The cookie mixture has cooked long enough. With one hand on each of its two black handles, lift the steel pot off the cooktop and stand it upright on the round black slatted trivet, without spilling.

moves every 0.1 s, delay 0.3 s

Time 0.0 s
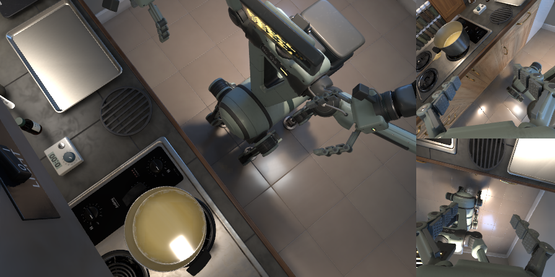C576 R455663366500600500439500579116e490642433 L558675299427568489497512599116e657696284

hold
R500501499499500500500 L499500498501500500500
R499502496498501499500e494503502 L498501496502499501500
R498505490495502498500e487506503 L494504489506498502500
R496510482491502496500e481510505 L489507481510497503500
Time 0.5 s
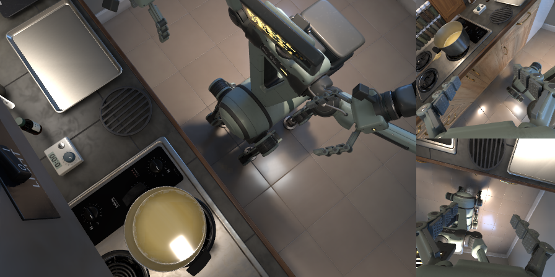C576 R455663366500600500439500579116e490642433 L558675299427568489497512599116e657696284

R494514475488503495500e475515508 L486509473513496505500
R493516471486504495500e471519509 L485511469515495506500
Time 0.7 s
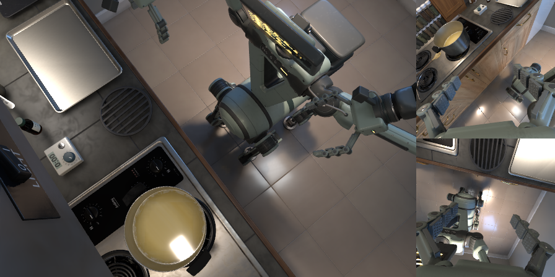C576 R455664365501600497440503580116e489643433 L558676298427567490496509599116e656697284

R493516470485505494500e470522510 L485512467516495506500
R493516470484504494500e470524510 L485511465516495505500
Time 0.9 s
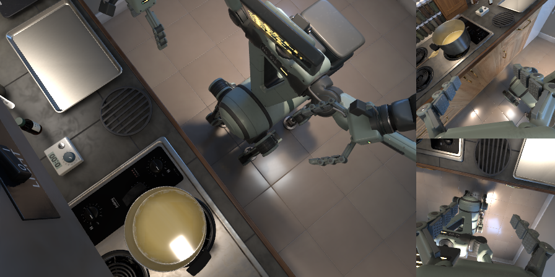C576 R454667360504599489441511580116e485645434 L555677293425566495493500600116e655700280

R492517470484504494500e470526510 L484511465516495505500
R492517470484504494500e470528509 L484512464515495506500
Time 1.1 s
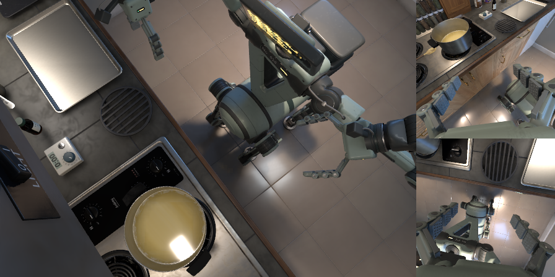C576 R452670353508597479445522581116e479649436 L552680285422562500490487599116e650708273

R492517470484505494500e475526508 L484513463515494506500
R492517470485505494500 L485513463516494505500
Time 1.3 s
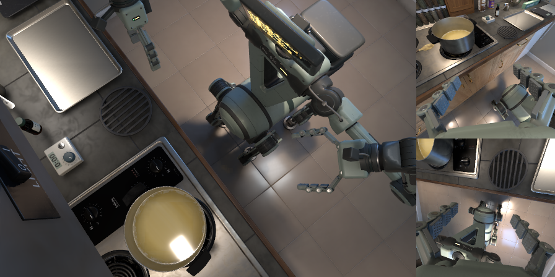C576 R451673348510595470448531580116e472654437 L549682279420559504488477597116e644717266

R493516471484504494500 L486512464516495505500
R493517470484504494500 L485511464516495505500
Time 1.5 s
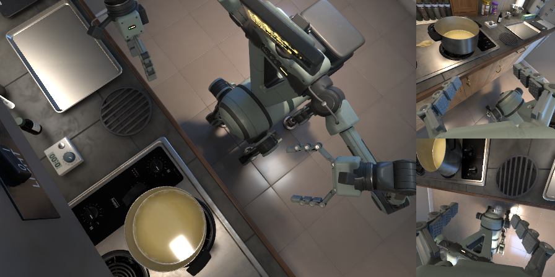C576 R449678340514589456453545576116e465660439 L545685269416553509486462591116e634727260

R492517470484504494500 L484511465515494505500
R492516470484504495500 L485512465515494506500
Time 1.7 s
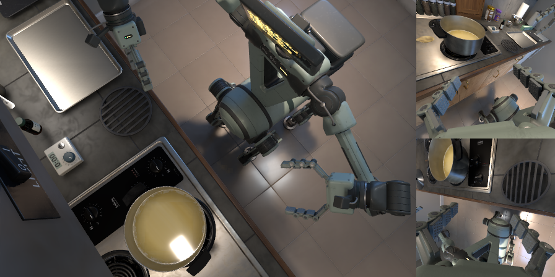C576 R448682333516582446459556572116e461665440 L542688261413548512484450585116e628736257

R493516471485505495500e490517504 L485511466516494506500
R493516471485505494489e490516503 L484510466516494506489
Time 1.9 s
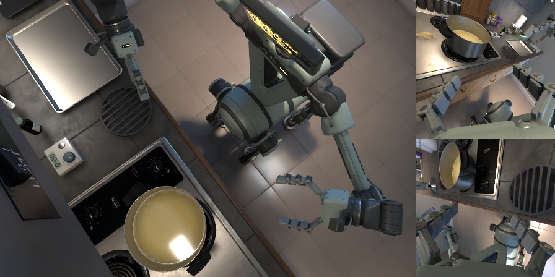C576 R446685328518577438462563568116e458669442 L539690255411544515484441579116e624742257

R493515471484504494500e488518500 L484510467515494505500
R493515472484504494477 L484510469516495505477
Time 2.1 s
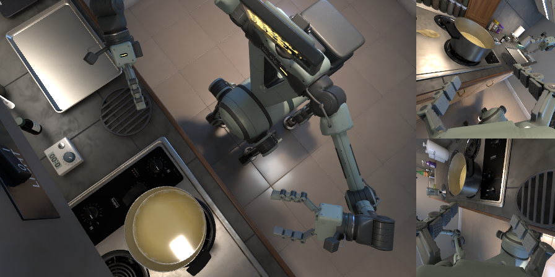C576 R444689320519566427469574559116e455674442 L535693245408536516484429569116e621747257

R494514473485505494500 L484509471516495506500
R494513472485505495473 L484509472516494506473
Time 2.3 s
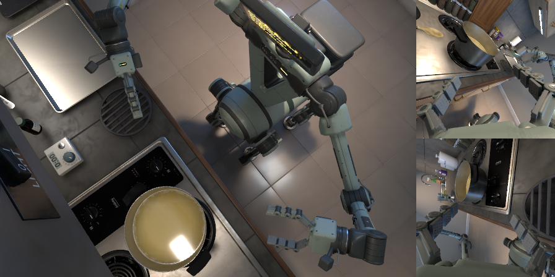C576 R443692313519556420475582551116e453677443 L531696237406530516485420558116e619750258

R494512473484504495500 L484508474516494506500
R495511474484504494486 L483507477516494506486e486513502
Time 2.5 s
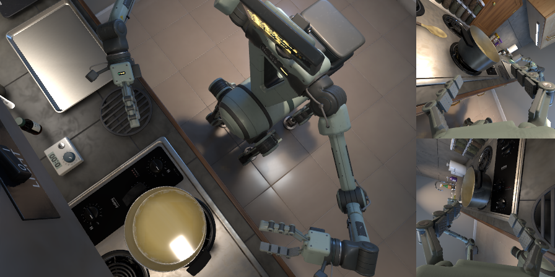C576 R442696307519545413480589542103e450682442 L528698231404524517486413547103e616753258

R496509474485505494500 L483506480515494506500
R497508474485505495500 L483505482515495506500
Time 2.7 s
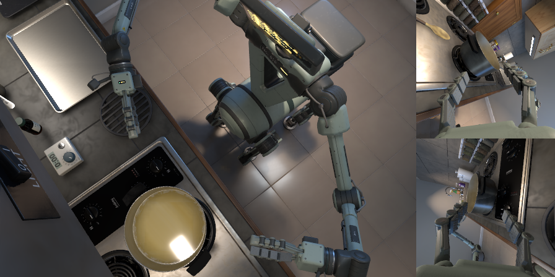C576 R441698301518534408485594532082e447686440 L524700224403517515489407535082e614756258

R498507478486504495500 L484505484514495505500
R498506482488503495500 L486503489512496504500
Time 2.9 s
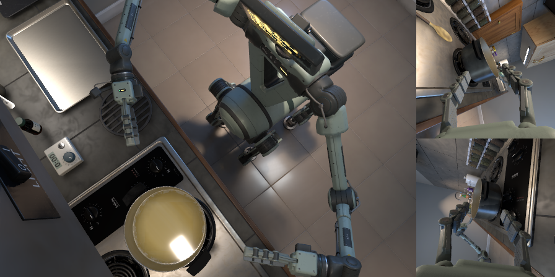C576 R440700296517525405490597524077e444692438 L521701220402513514491404526077e611758259

R499503488492502497500 L491501494509497503500
R499502494496502499500 L496501497504498502500
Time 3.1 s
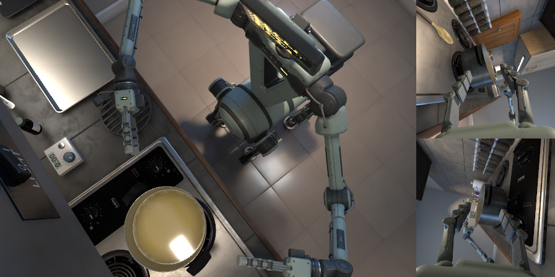C576 R439701290514514402494599513069e441699435 L518702216401506511495401514070e608761259

R500500498498501500500 L498500499501499501500
R501500499499500500500
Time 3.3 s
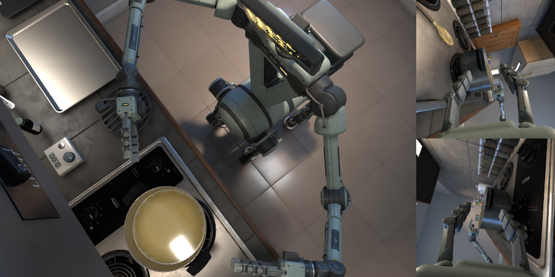C576 R439703286512503401499600503069e439707432 L514703213400501508499400503070e606762259

hold
hold
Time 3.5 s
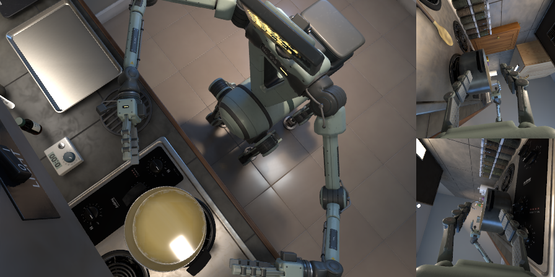C576 R438703285510501401500600501069e438710430 L513703213400500507500400500070e606763260

R500501499 L499501500
R501505492 L492505501
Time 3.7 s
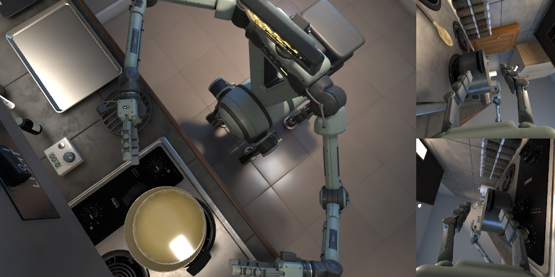C576 R438703285510500401500600500069e438710430 L513703213400500507500400500070e605763260

R502510482500500500472 L483510502500500500473
R504512472 L473512503
R504510466 L467510503
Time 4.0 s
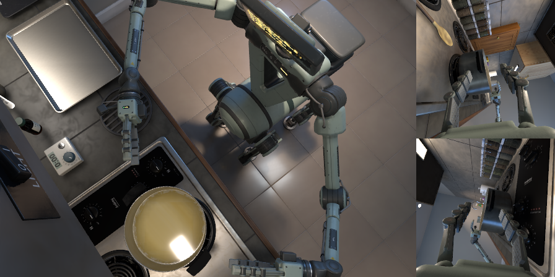C576 R439703284510500401500600500069e438711430 L513703213400500507500400500070e605763260

R504506468 L469507502e480503500
R503504474 L475503502500500500460e482502500
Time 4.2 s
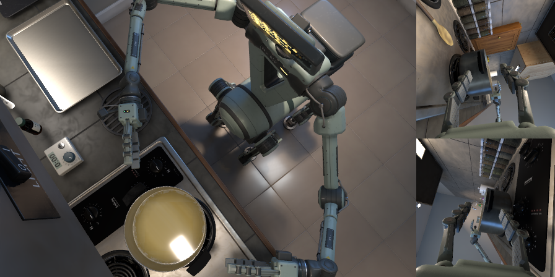C576 R439705282510500401500600500069e438712426 L510705213400500507500400500070e604764260

R502501485500500500460 L485501502500499500460
R500500493500500500460 L493500501500499500461
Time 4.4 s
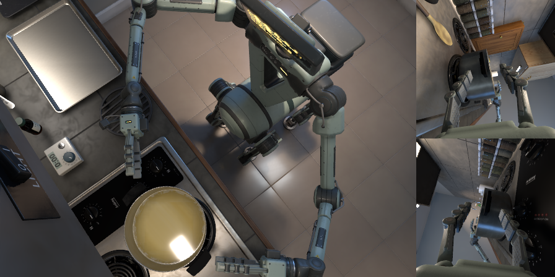C576 R440707275511500401500600500069e437713419 L504707214400500507500400500068e600765260

R500500498500501500465
L499500500
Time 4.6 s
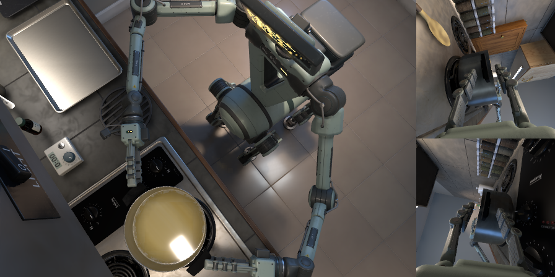C576 R441709267511500401500600500049e438714413 L496709214400500508500400500039e595765260

R500500500500500500500
hold
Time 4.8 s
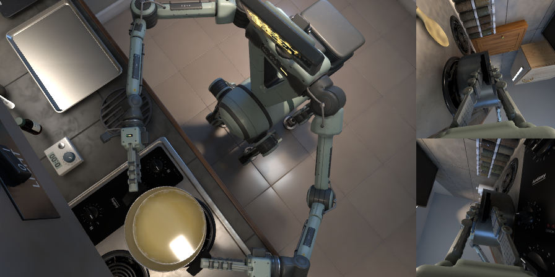C576 R441709265511500401500600500021e438714411 L494709214400500507500400500012e595765260

hold
R500497500 L499497500
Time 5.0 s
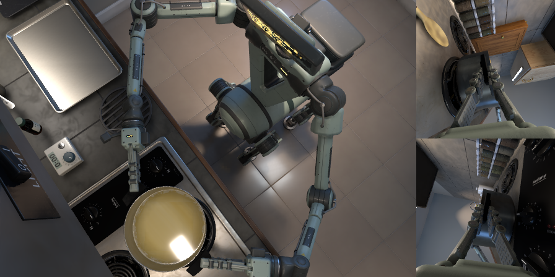C576 R441709265510500401500600500010e438714411 L494709214400500507500400500010e595765260

R500492500 L499492500
R500485500 L500485500
R501478501 L501478502
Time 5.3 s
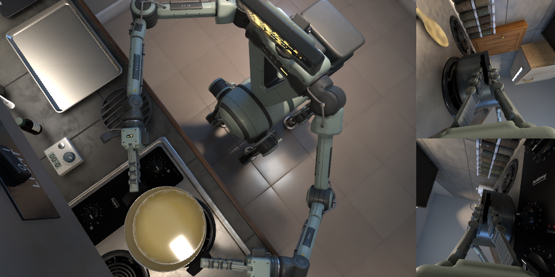C576 R441709265510500401500600500010e438714411 L494709214400500507500400500010e595765260

R501476505 L501476505
R499479508 L499479509
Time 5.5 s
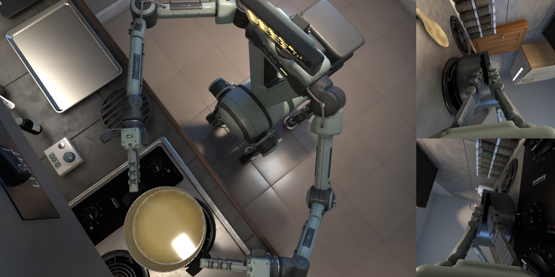C576 R441709265510501401500600501010e438712411 L493709214400501507499400500010e594765259

R496486514 L495486514
R493493521 L492492521
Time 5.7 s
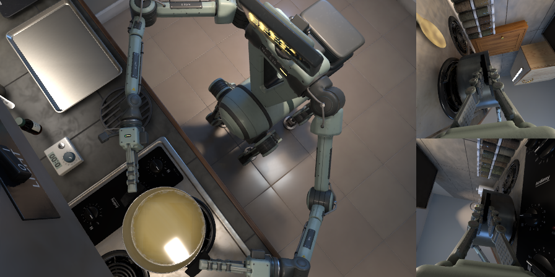C576 R441706265510501401501600501010e439709411 L493706214400501507498400499010e594762258

R489496529 L488496529
R486497535e499509531 L486497535e497511506
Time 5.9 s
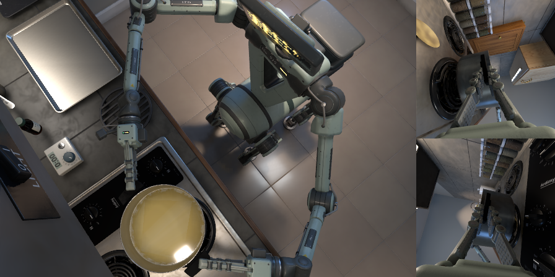C576 R440701266510501401500600501010e439706412 L493701215400501507499400500010e594760257

R485496540e501510535 L485496540e494511506
R484497542e502511535 L484497543
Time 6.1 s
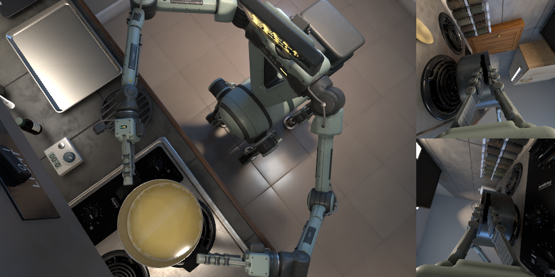C576 R439700269510501401500600501010e438707416 L492700218400501507499400500010e594761257

R483497543e504512536 L483497544
R482498543e506510536 L482497544
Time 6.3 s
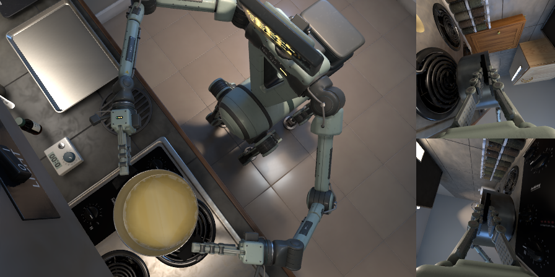C576 R435700278510501401500600501010e438708423 L487700227400501506499400500010e593763258

R483497543 L483497544
R483498542 L484497544
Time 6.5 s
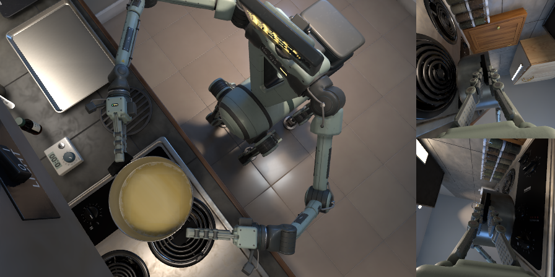C576 R432700285511501401500600501010e438711431 L485700234400501505499400500010e593765259

R482497542 L483497544
R482497543 L483498544
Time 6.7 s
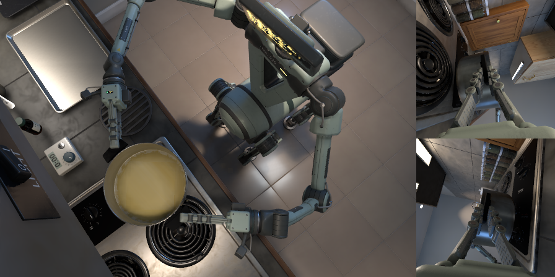C576 R426700297511501401500600501010e440713440 L479700246400501505499400500010e591766260

R483498543e512507529 L483498544
R483498543e513503527 L483497544
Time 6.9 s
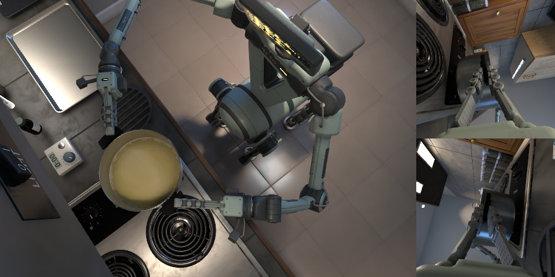C576 R423700304511501401500600501010e441715447 L476700253400501505499400500010e588766260

R482497543 L483497544
R482498542 L483499544
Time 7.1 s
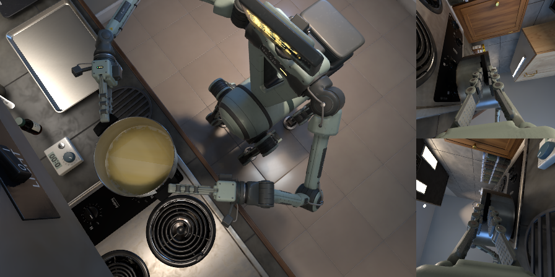C576 R418700316511501401500600501010e444718453 L471700265400501505499400500010e584767261

R482499542 L483500543
R483502541 L484503543
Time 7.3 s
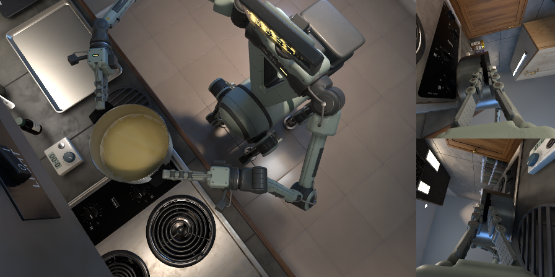C576 R414700325511501401500600501010e446718460 L466700274400501505499400500010e577768262

R484506538 L485506540
R486509534 L487509535
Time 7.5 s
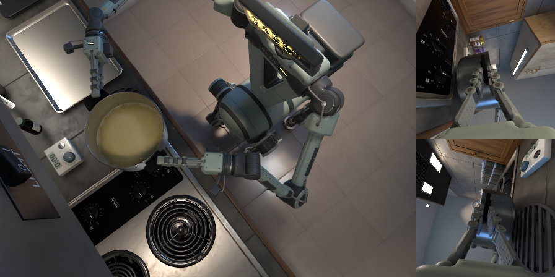C576 R409700335511501401500600501010e449719465 L462700284400501505499400500010e570769264

R490510527 L490510528
R493510519 L494511521
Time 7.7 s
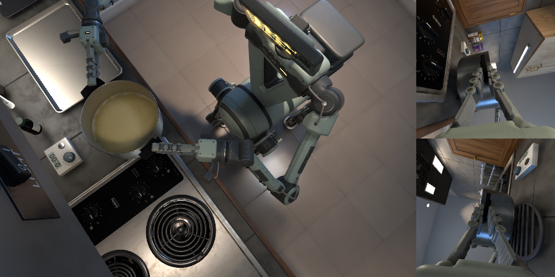C576 R406701342511501401500600501010e452721469 L459701291400501505499400500010e563770268

R496509511 L497510513
R498507506 L499507508
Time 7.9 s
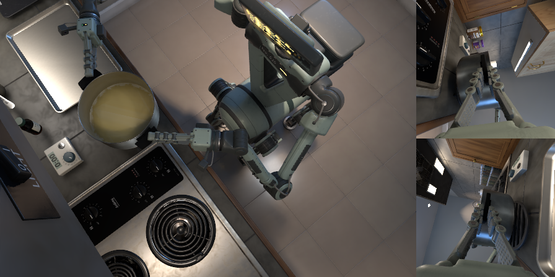C576 R402704352511501401500600501010e454722472 L454704301400501505499400500010e558773272

R500503502 L500503504500502501500
R500500500 L501500502
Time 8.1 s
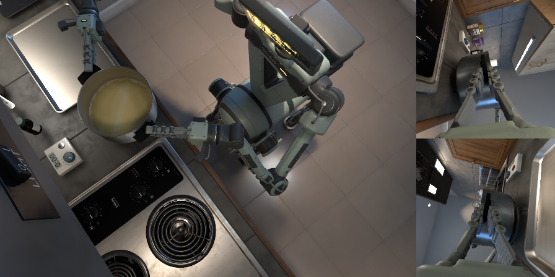C576 R400706356511501401500600501010e455722474 L453706305400501505499400500010e556775275

R500500500 L501500501
hold
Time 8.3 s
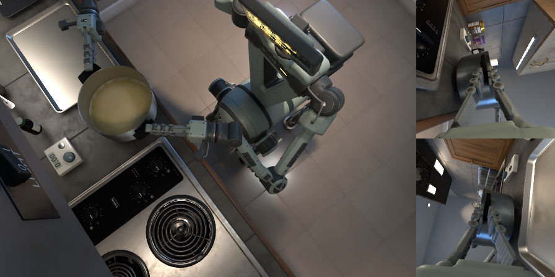C576 R399709358511501401500600501010e456723474 L452709307400501505499400500010e556777277

hold
R501498500500500500500 L501498500500500500500
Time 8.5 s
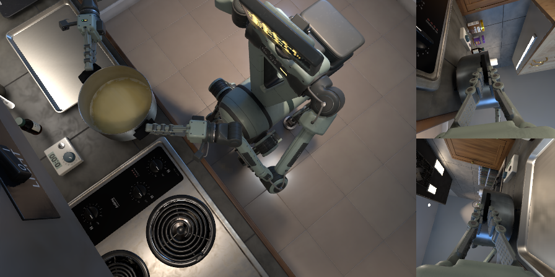C576 R399709358511500401500600500010e456723475 L452709307400500506500400500010e556777277

hold
hold
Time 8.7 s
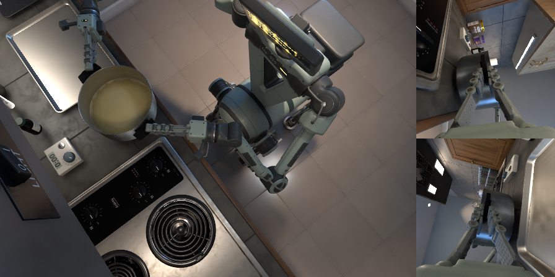C576 R399709358511500401500600500010e456723475 L452709307400500506500400500010e556777277

hold
R501499500500500500524 L501499500500500500524
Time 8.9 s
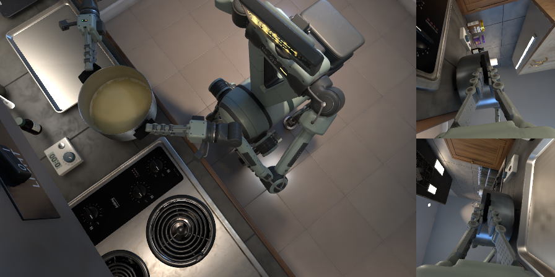C576 R399709358511501401500600501010e456723474 L452709307400500506500400500010e556777277

hold
hold
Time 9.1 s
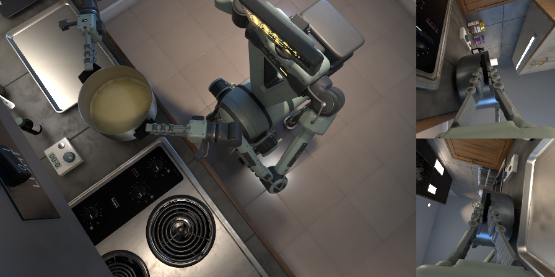C576 R399709358511501401500600501010e456723474 L452709307400501506499400500010e556777277

hold
hold
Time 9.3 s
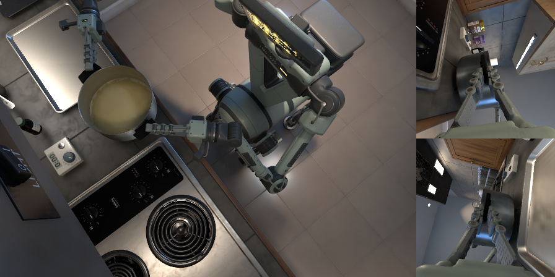C576 R399709358511501401500600501010e456723474 L452709307400501506499400500010e556777277

L500501500500500500500
L499502500
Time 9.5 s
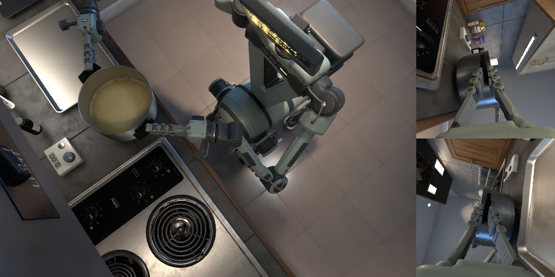C576 R399709358511500401500600500016e456723474 L452709307400501506499400500010e556777277

hold
R499501503500500500540 L502501499500500500540
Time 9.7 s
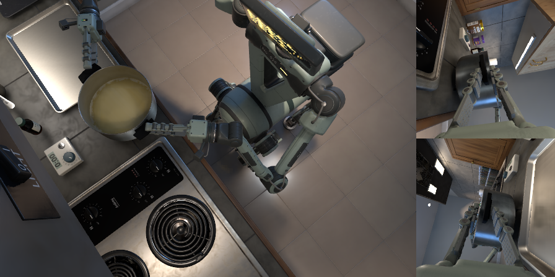C576 R399709358511500401500600500033e456723474 L452709307400500506500400500020e556777277

R499501508499501500540 L507501497500501500540
R498498516499501500540 L516499493500501500540
